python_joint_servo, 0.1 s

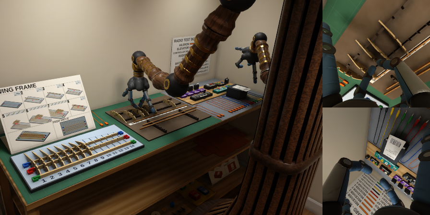R joints 45 -2 -3 125 0 -83 -110, 519 -623 1008, 49 -42 -77, 42 88 -22, 37, tips 0 -29 163, 146 0 157, 0 28 163, -146 0 158. L joints 9 26 -25 75 10 -98 105, 715 160 831, 0 1 -100, 0 -100 -1, 10, tips 0 15 178, 146 0 158, 0 -15 179, -143 0 160. Torso joints 504. Base. Camera -478 1077 1483, 67 -62 -40, -66 -75 5
right.servo_j([0.784, -0.028, -0.060, 2.181, 0.006, -1.451, -1.924])
right.gripper.move(0.037)
right.move_thumb(0.000, -0.029, 0.163)
right.move_index(0.146, 0.000, 0.157)
right.move_middle(0.000, 0.028, 0.163)
right.move_ring(-0.146, 0.000, 0.158)
left.servo_j([0.159, 0.454, -0.436, 1.303, 0.183, -1.716, 1.831])
left.gripper.move(0.010)
left.move_thumb(0.000, 0.015, 0.178)
left.move_index(0.146, 0.000, 0.158)
left.move_middle(0.000, -0.015, 0.179)
left.move_ring(-0.143, 0.000, 0.160)
torso.move(0.504)
base.move(0.000, 0.000, 0.000)

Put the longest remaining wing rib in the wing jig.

left.servo_j([0.159, 0.454, -0.436, 1.297, 0.183, -1.710, 1.831])
left.move_index(0.145, 0.000, 0.158)
left.move_ring(-0.147, 0.000, 0.157)
